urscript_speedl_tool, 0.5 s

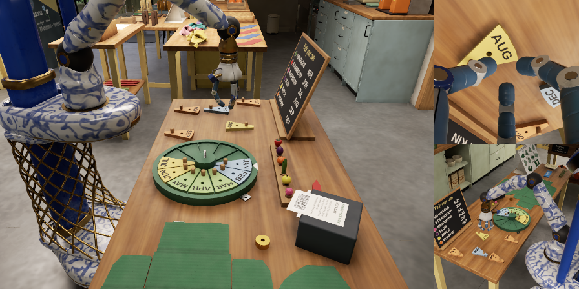R 38 430 1041, 1 100 0, -39 0 92, 24, tips 0 -20 146, 17 10 147, -17 10 147. Base. Camera 527, 0 50 87, 100 0 0

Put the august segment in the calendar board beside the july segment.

speedl(in_tool([-0.096, -0.064, 0.060, 0.00, 0.00, -0.62]), a=5)
rq_move(213)
set_thumb([0.000, 0.000, 0.000])
set_index([0.000, 0.000, 0.000])
set_middle([0.000, 0.000, 0.000])
set_base([0.000, 0.000, 0.000])
